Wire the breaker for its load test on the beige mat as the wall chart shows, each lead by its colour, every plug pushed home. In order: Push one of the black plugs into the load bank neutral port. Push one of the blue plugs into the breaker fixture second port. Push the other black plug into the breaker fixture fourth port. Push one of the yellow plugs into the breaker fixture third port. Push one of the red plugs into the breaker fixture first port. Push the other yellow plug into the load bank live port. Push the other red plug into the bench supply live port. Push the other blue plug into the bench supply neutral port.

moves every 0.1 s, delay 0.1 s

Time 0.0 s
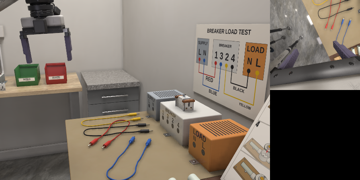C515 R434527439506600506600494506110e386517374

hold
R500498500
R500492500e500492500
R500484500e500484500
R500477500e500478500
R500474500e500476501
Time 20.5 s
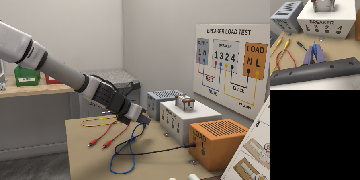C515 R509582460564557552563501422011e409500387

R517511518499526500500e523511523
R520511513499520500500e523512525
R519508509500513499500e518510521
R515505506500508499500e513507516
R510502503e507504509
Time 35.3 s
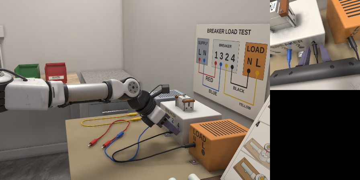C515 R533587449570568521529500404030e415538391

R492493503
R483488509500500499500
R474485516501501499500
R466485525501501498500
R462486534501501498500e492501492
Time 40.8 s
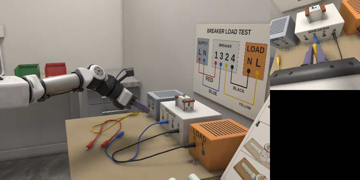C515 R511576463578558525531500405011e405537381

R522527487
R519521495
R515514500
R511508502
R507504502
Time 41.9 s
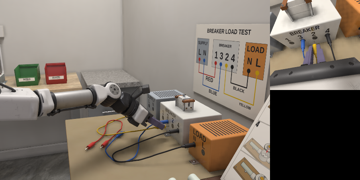C515 R523588458578558524530500404011e409544386

R503499498
R505499497
R505499498e503496502
R505500501e504496503
R506500502e505496504
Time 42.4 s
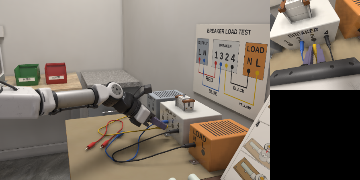C515 R525587458578558524530500404011e409543387

R506500502
R505500501
R504500501
hold
hold
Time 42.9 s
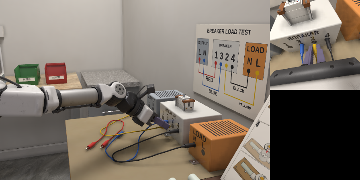C515 R527587458578558524530500404011e411541388

hold
R504500501
R507500502
R509500502
R509500502
R511500503
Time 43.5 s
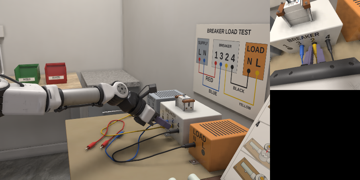C515 R529587459577558524530500405011e413541389

R512500503
R512500503
hold
R504499501
R501499500
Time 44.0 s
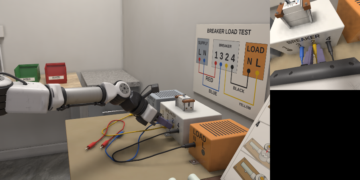C515 R530587459577559524530500405011e414540391

hold
R501499499
hold
hold
R501499500500501499518
hold
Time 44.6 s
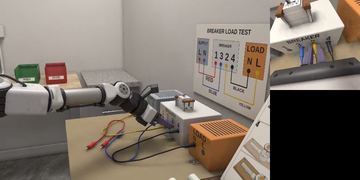C515 R530588459578558524530500405011e413541391

R501499500500500499500
hold
R500500499
hold
R497498499
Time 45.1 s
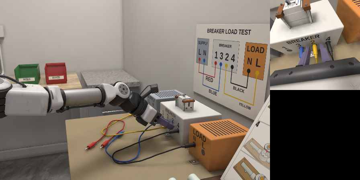C515 R530587459578557524529500404029e413542391

R494494499
R488489497500503500500
R481484495500508500500
R475482495500514501500e492502492
R473484494500521501500e496504497
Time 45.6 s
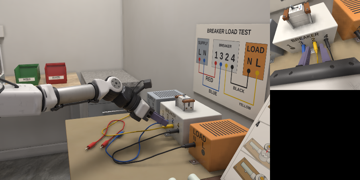C515 R524582457580557518522500402029e410542387

R472486493500526501500
R471490492500529501500
R471492493499531501500e514504517
R470495494499532501500e521486519
R469497494499532501500e526469522
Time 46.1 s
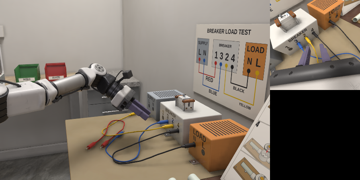C515 R509576454578559479474500403029e412545390

R467498494500532501500e526463524
R467500495500532501500e525465528
R467501495500532502500e523470531
R468502496500531502500e520473531
R468504497500531501500e518475531
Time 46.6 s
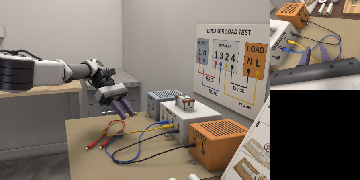C515 R492576451554560442426501432029e424529402

R469506497500532501500
R470506497500532501500
R472507498500532501500e511464533
R474507498500532500500e508470529
R476509499501532500500e506484524
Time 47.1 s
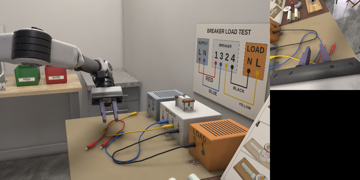C515 R477579450515561422402500481029e431515417

R478511499501532501500e505494519
R482511500501530501500e504497516
R486510499501527500500e502496511
R491508500501521499500e502496510
R495506500501515500500e501496507
